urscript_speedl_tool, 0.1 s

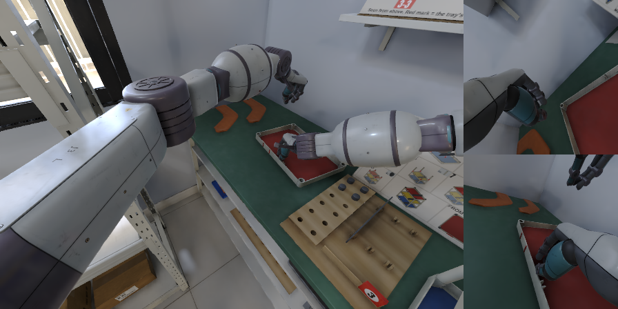R 232 566 624, -14 97 22, 22 -19 96, 10, tips 21 43 153, 30 73 154, 6 74 155. L 265 362 782, 3 93 37, -86 21 -46, 10, tips 21 -42 153, 34 -73 155, 9 -73 155. Base. Head -1 42. Camera 593, 0 67 74, 100 0 0

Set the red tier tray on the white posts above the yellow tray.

speedl(in_tool([0.100, -0.099, -0.004, 0.00, 0.00, 0.00]), a=5) # right
rq_move(229) # right
set_thumb([0.000, 0.000, 0.000]) # right
set_index([0.000, 0.000, 0.000]) # right
set_middle([0.000, 0.000, 0.000]) # right
speedl(in_tool([0.000, 0.000, 0.000, 0.00, 0.00, 0.00]), a=5) # left
rq_move(234) # left
set_thumb([0.000, 0.000, 0.000]) # left
set_index([0.000, 0.000, 0.000]) # left
set_middle([0.000, 0.000, 0.000]) # left
set_base([0.000, 0.000, 0.00])
set_head([0.00, 0.00])
